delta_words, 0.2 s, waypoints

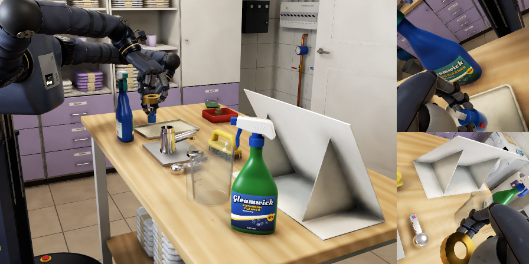R -136 260 1198, 0 100 0, 90 0 -44, 47, tips 14 14 125, 23 76 125, 6 76 126, -10 43 56, -22 42 51. L -192 416 1633, 0 100 0, 67 0 74, 16, tips 15 -31 124, 24 -60 125, 6 -62 125, -10 -40 59, -21 -40 53. Base. Camera 1382, 0 30 96, 100 0 0

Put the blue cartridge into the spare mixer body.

R right 0 close 15t502524496i499487497m500490498r500500500l500500500 L right 0 tipaway 0 close 15t502479493i498511497m500511496r500499499l500499499
